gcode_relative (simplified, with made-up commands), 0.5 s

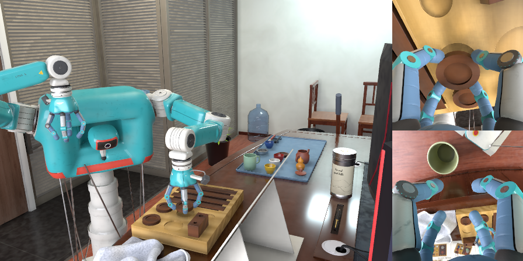R 310 -137 280, -1 0 -100, 24 97 0, 51, tips 0 -32 123, 32 0 123, 0 32 123, -32 0 123. L 537 154 65, 0 1 -100, 94 -34 0, 48, tips 0 31 122, 30 0 122, 0 -31 122, -31 0 123. Base. Camera 1416 -214 564, -87 41 -26, 44 90 -3

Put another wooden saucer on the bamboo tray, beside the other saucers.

T1 G91 G1 X0.0 Y0.0 Z0.0 A0.0 B0.0 C0.0 S51.1
T2 G91 G1 X1.0 Y0.2 Z-2.8 A0.0 B0.0 C0.0 S33.7
